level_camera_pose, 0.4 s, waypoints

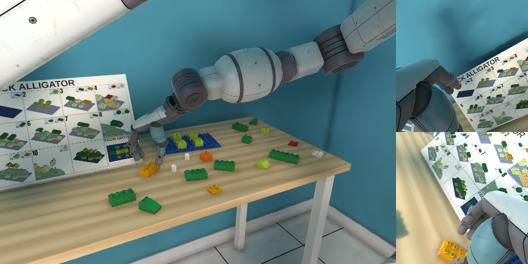R -144 402 813, -4 100 1, -91 -4 41, 48, tips 21 24 154, 30 92 155, 6 92 155. L -412 66 672, 0 100 0, 53 0 -85, 119, tips 21 14 152, 30 -130 154, 6 -130 154. Base. Camera 1199, 0 37 93, 100 -1 0
R464601453496600501409496541048t500500500i500500500m500500500 L397516418500600500553500415119t500500500i500500500m500500500 B500500500

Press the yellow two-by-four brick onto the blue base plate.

R464604453496600501409496541048
